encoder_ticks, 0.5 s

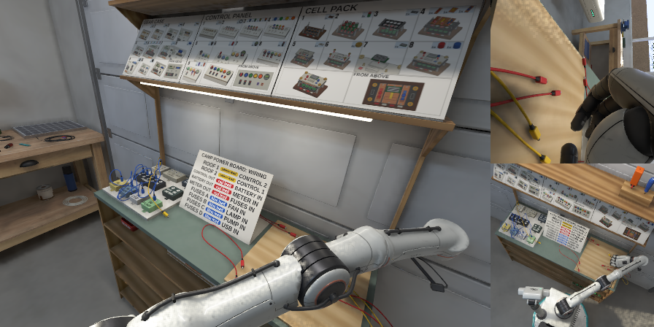R joints 36 69 32 -71 -159 65, 669 -237 84, 42 52 -74, -77 64 0, 10, tips 25 45 154, 25 89 156, 9 62 105, -14 57 94, -30 55 84. Torso joints 488. Base. Camera 15 -239 662, 78 48 -40, 55 -84 6
2456,2831,2408,1245,241,2788,10,25,45,154,25,89,156,9,62,105,-14,57,94,-30,55,84,488,0,0,2048

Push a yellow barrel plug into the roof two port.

2477,2854,2496,1183,378,2525,10,25,44,155,25,89,156,9,62,105,-14,56,93,-30,56,84,489,0,0,2048
